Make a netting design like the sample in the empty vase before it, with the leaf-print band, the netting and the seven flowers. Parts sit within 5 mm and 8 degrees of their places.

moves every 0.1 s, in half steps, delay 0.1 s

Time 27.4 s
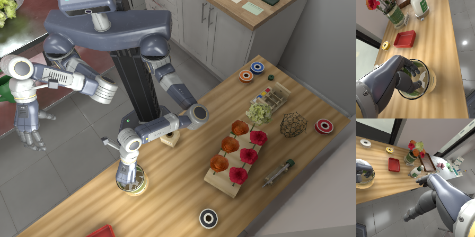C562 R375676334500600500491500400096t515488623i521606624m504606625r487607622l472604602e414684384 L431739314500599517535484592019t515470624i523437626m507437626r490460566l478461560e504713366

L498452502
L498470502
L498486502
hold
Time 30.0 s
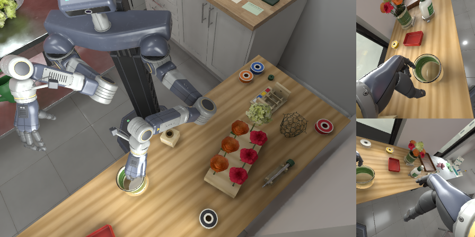C562 R375676334500600500491500400096t515488623i521606624m504606625r487607622l472604602e414684384 L449726317500599517535484592050t515498625i515410626m506456574r490460566l478461560e515708373

L595462520500498500500t500498500i500501500r500500499l501500500
R496500502 L595462520t500497500i500504500m500500499l501500499e543490546
L595464520t500502500i500499500m501500500r500500501l500500501e541488548
L597464520m501500500l500500501e535488545
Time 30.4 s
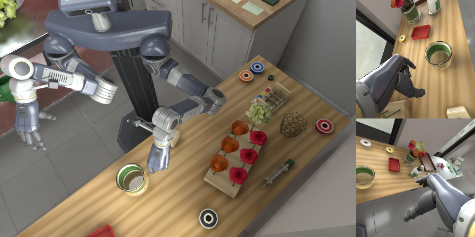C562 R375676334500600500491500400096t515488623i521606624m504606625r487607622l472604602e414684384 L474717322499599517534485593046t515495625i515412626m506456574r490460566l479461560e525707383

L597464520500498498500m500500501l500500501e531490543
L597464520500496498500e529486543
L597466520l500500499e534468553
L597468520500496500500r500500499e532466555
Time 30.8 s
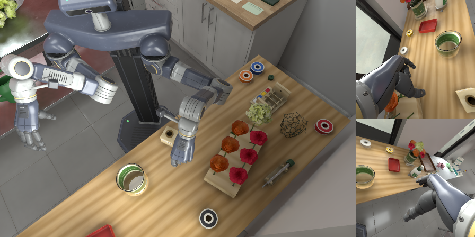C562 R375676334500600500491500400096t515488623i521606624m504606625r487607622l472604602e414684384 L493710325499599517532484593048t515496625i515410626m506456575r490460567l479461560e532703394

L597468522e523472544
L595468522500496498500e518470540
L597470522500494498500e517466542
L597470522500494498500e514466541
